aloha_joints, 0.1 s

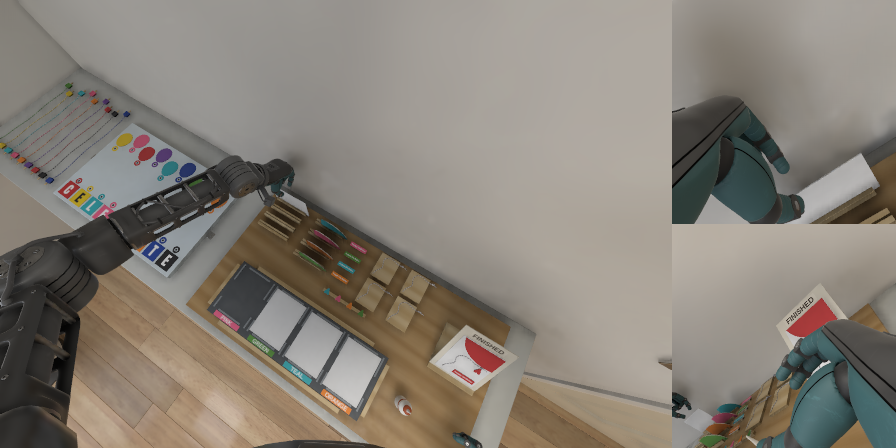R joints -47 53 -68 86 -123 -97 -129, -28 -256 147, 65 75 -13, 76 -66 0, 58, tips 15 10 124, 24 83 126, 6 83 125, -10 40 66. L joints 56 42 -82 82 54 -37 19, 604 173 150, 0 0 -100, -86 51 0, 13, tips 15 -27 124, 15 -67 125, 6 -44 74, -10 -40 66. Torso joints 674. Base. Head 3 69. Camera 216 3 872, 36 2 -93, 4 -100 0
[0.977, 0.729, -1.431, 1.439, 0.948, -0.638, 0.339, 0.14, 0.015, -0.027, 0.124, 0.015, -0.067, 0.125, 0.006, -0.044, 0.074, -0.010, -0.040, 0.066, -0.822, 0.919, -1.183, 1.509, -2.155, -1.689, -2.256, 0.60, 0.015, 0.010, 0.124, 0.024, 0.083, 0.126, 0.006, 0.083, 0.125, -0.010, 0.040, 0.066, 0.674, 0.000, 0.000, 0.000, 0.045, 1.201]

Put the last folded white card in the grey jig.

[0.966, 0.719, -1.433, 1.420, 0.944, -0.624, 0.333, 0.06, 0.015, -0.033, 0.124, 0.015, -0.063, 0.125, 0.006, -0.044, 0.075, -0.010, -0.040, 0.066, -0.822, 0.919, -1.184, 1.509, -2.155, -1.689, -2.256, 0.60, 0.015, 0.010, 0.124, 0.024, 0.083, 0.126, 0.006, 0.083, 0.125, -0.010, 0.040, 0.066, 0.674, 0.000, 0.000, 0.000, 0.043, 1.201]
